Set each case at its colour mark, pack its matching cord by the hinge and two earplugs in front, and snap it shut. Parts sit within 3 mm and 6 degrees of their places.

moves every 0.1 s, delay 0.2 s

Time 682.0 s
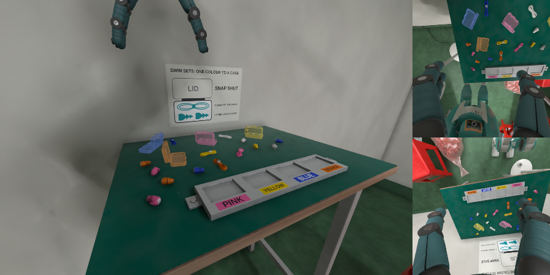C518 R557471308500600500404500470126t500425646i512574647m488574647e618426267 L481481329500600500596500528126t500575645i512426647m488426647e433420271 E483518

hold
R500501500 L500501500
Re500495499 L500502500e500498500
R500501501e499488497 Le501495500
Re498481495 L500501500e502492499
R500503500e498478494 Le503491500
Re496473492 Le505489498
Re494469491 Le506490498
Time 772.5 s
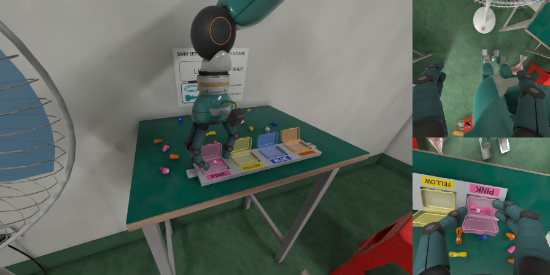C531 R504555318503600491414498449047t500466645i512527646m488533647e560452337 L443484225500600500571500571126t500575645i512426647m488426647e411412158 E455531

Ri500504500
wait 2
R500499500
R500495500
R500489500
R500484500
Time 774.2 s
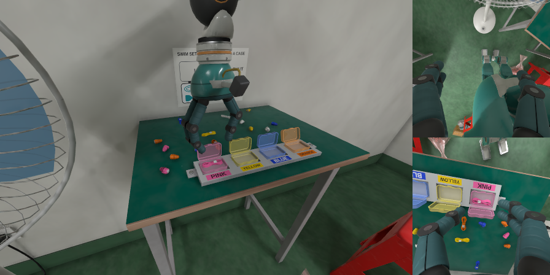C531 R504542320502600491414498449059t500462645i512538647m488538646e566446335 L443484225500600500571500571126t500575645i512426647m488426647e411412158 E455531

R500515563500495500500
R500520560501495500500
R501524547501496499500
R501524531501497499500
R500515515501498500500
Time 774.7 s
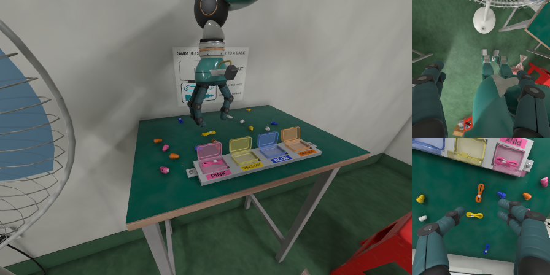C531 R504543348503600491418497443059t500462645i512538647m488538646e565449336 L443484225500600500571500571126t500575645i512426647m488426647e411412158 E455531

hold
R500500500
hold
R500502500
R497512499500501500500
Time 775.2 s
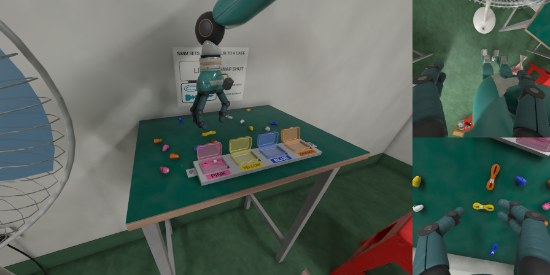C531 R504549357503600492420498440059t500462645i512538647m488538646e561454337 L443484225500600500571500571126t500575645i512426647m488426647e411412158 E455531

R495522498500502500500e488509502
R497522499e489509502
R499515500e494507501
R501509499
hold
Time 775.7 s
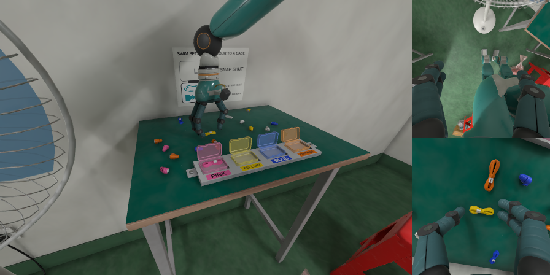C531 R502557357503600492419498442059t500462645i512538647m488538646e557457338 L443484225500600500571500571126t500575645i512426647m488426647e411412158 E455531

hold
Rt500499501
Rt500504501i500496500m500496501
R500502500i500495500
R500501500t500505500i500495500m500495500
Rt500505500i500495500m500495500
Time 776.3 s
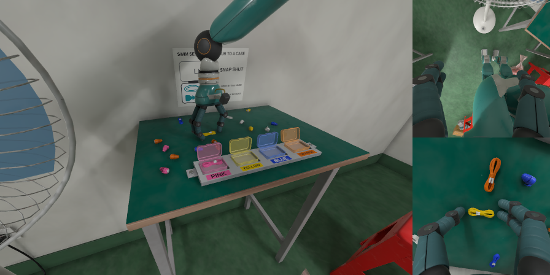C531 R502558357503600492419498442059t500462645i512537647m488537646e557458338 L443484225500600500571500571126t500575645i512426647m488426647e411412159 E455531

Rt500505500i500495500m500495500
Rt500505500i500495500m500495500
Rt500506500m500495500
Rm500495500
R501502500499500500500t500503499m500498500
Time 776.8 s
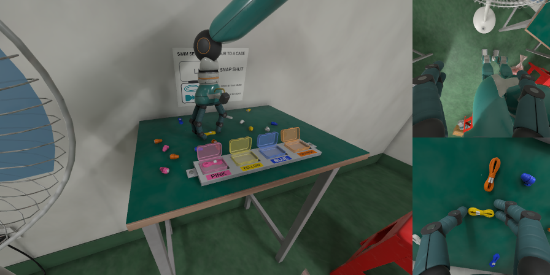C531 R502558356503600492419498442049t500466646i512530647m488534647e557458338 L443484225500600500571500571126t500575645i512426647m488426647e411412159 E455531

Rt500506498i500497499m500495499
hold
Ri500496499
hold
hold
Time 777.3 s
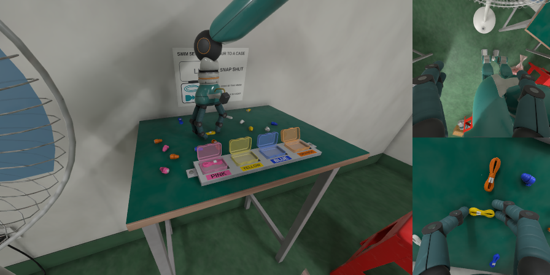C531 R502558357503600492419497442043t500469645i512526646m488533646e557458338 L443484225500600500571500571126t500575645i512426647m488426647e411412158 E455531

R501494500
R502486498
R506477491500501500500m500493499
R512472482500502500500t500504500
R520469471500503500500
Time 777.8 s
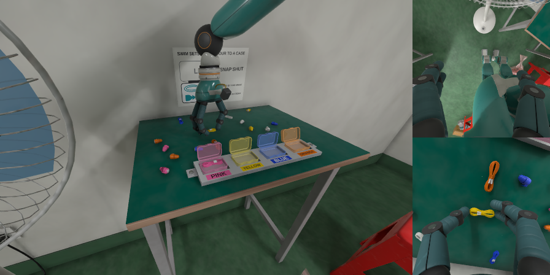C531 R503554356503600491419497442042t500470645i512524646m488533646e558456337 L443484225500600500571500571126t500575645i512426647m488426647e411412158 E455531

R526470461500504500500i500499500e537478488
R530474456500504500500t500505499e541482485
R531480454499504500500m500493499e540489484
R529494456499504500500e535495486
R526509461499504500500
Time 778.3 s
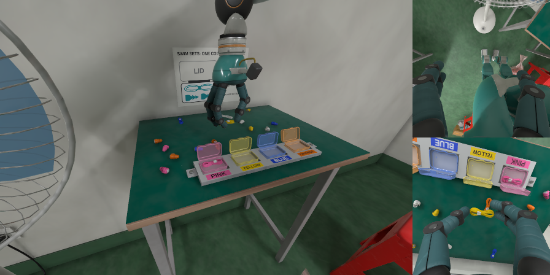C531 R514540339502600492416497446040t500470645i512523645m488532646e576446332 L443484225500600500571500571126t500575645i512426647m488426647e411412158 E455531

R516522476
R505527492
R500519499
hold
hold
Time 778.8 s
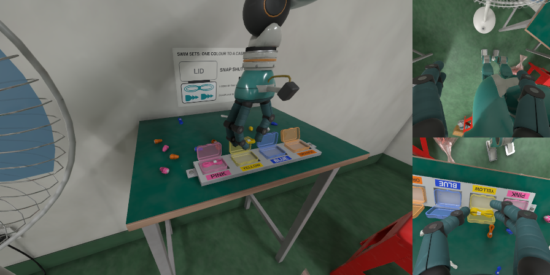C531 R524547323502600491413497451040t500471645i512523645m488532646e586447329 L443484225500600500571500571126t500575645i512426647m488426647e411412158 E455531

R500500500
R500502501t500503499
R499510501m500495499
R499517500
R499517500
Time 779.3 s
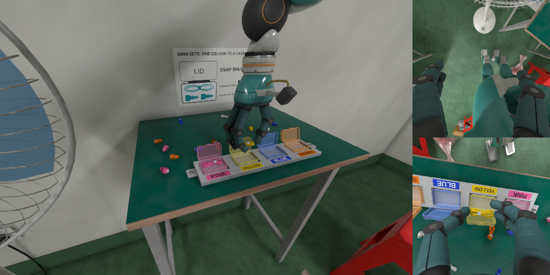C531 R524548324501600491413497451039t500471645i512523645m488531646e585448329 L443484225500600500571500571126t500575645i512426647m488426647e411412158 E455531

R500512500501500500500t500504499i500499500m500494499
R500506500
hold
Rt500504500
hold
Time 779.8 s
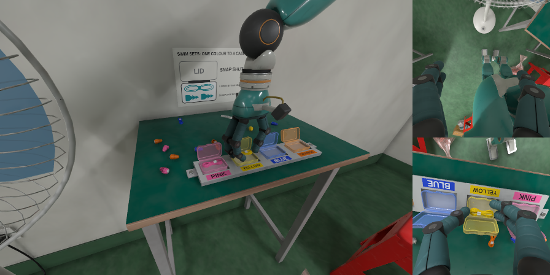C531 R524555324502600492413497451039t500471645i512522645m488531646e581450331 L443484225500600500571500571126t500575645i512426647m488426647e411412158 E455531

Rt500503500m500496500
Rt500501500m500499500
Rt500499499i500501500m500501500
Rt500497499i500503500m500502499
Rt500496500i500504500m500503500
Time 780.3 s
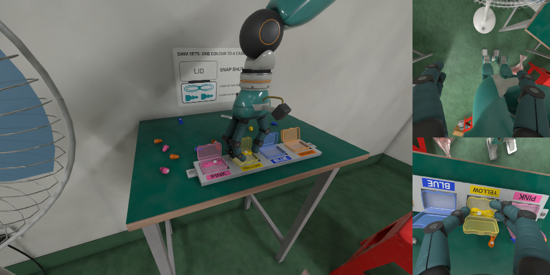C531 R524555324502600492413497451039t500471646i512522645m488532647e581450331 L443484225500600500571500571126t500575645i512426647m488426647e411412158 E455531

Rt500496500i500505500m500504500
Rt500493500i500512500m500506500
Rt500494500i500511501m500503500
Ri500509501
hold
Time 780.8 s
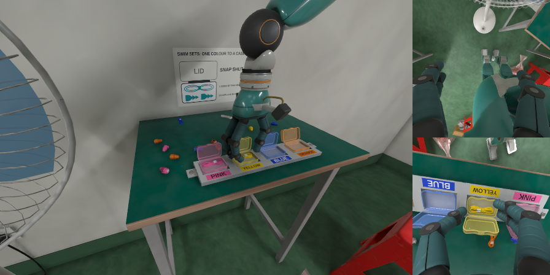C531 R524555324502600492413497451053t500464645i512531646m488537646e581450331 L443484225500600500571500571126t500575645i512426647m488426647e411412158 E455531

hold
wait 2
R500495500
R500489500
R500484500
R500483500
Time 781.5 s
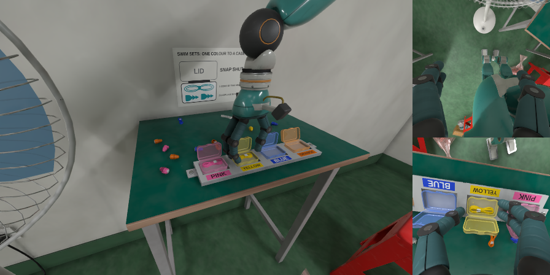C531 R524554324502600492413497451059t500461645i512537647m488538646e582450331 L443484225500600500571500571126t500575645i512426647m488426647e411412158 E455531

R500489500
R500496500
hold
hold
R500494500
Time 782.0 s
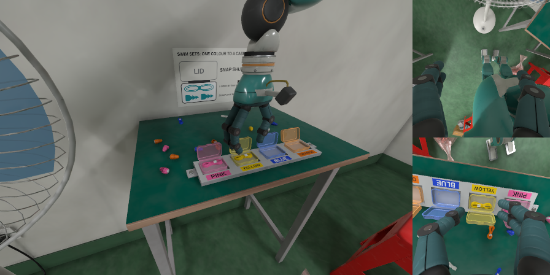C531 R524548324502600492413497451059t500461645i512537647m488538646e585448329 L443484225500600500571500571126t500575645i512426647m488426647e411412158 E455531

R499488500
R497482498500503502500
R492481495500506505500
R483494490500512512500
R477511486500517517500e504503497
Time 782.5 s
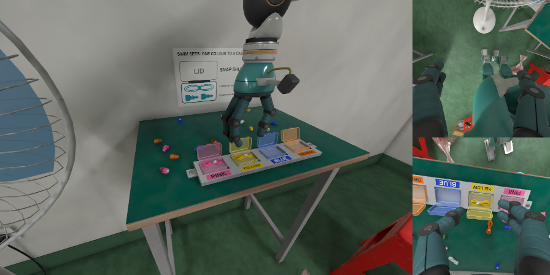C531 R523542323499600492412495453059t500461645i512537647m488538646e587447328 L443484225500600500571500571126t500575645i512426647m488426647e411412158 E455531

R484521489500512512500e496504503
R494523495500504505500
R499516499
hold
hold
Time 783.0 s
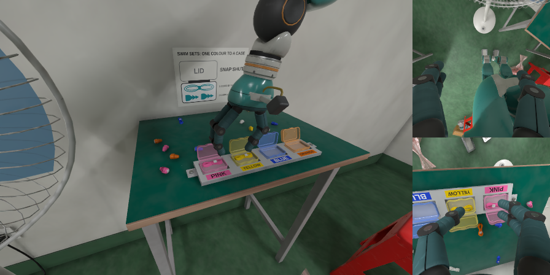C531 R515549319481598494407480469059t500461645i512537647m488538646e588448328 L443484225500600500571500571126t500575645i512426647m488426647e411412158 E455531

hold
R501505500499500500500
R501510500
R501512500
R500510500
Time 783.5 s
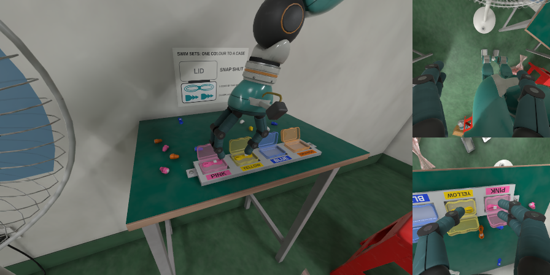C531 R516550319480598493407479470059t500461645i512537647m488538646e587449329 L443484225500600500571500571126t500575645i512426647m488426647e411412158 E455531

R500506500
R500503500
R500502501
R499501501
R499500502
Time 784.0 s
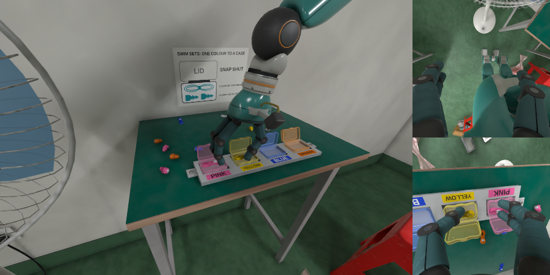C531 R516554319480598493407479470059t500461645i512537647m488538646e585450330 L443484225500600500571500571126t500575645i512426647m488426647e411412158 E455531

R498500502
hold
R499500501
hold
hold
